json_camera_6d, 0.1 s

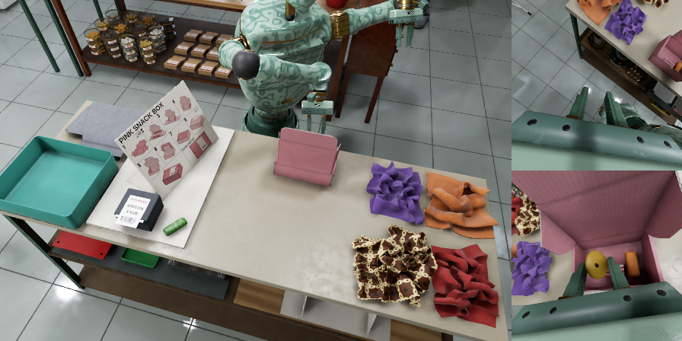R 220 -132 1333, -2 98 20, -98 -6 18, 38. L 571 -492 1409, 8 91 40, -99 13 -10, 30. Base. Camera 1927, 0 -62 -78
{"right": {"position": [0.220, -0.132, 1.333], "rotation": [-0.190, 0.194, -0.962, -0.981, -0.061, 0.182], "gripper": 0.038}, "left": {"position": [0.571, -0.492, 1.409], "rotation": [0.142, 0.386, -0.912, -0.987, 0.129, -0.099], "gripper": 0.030}, "base": [0.000, 0.000, 0.000]}

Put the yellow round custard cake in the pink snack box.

{"right": {"position": [0.199, -0.089, 1.349], "rotation": [-0.239, 0.355, -0.904, -0.966, -0.185, 0.183], "gripper": 0.036}, "left": {"position": [0.571, -0.493, 1.409], "rotation": [0.142, 0.387, -0.911, -0.987, 0.129, -0.099], "gripper": 0.030}, "base": [0.000, 0.000, 0.000]}
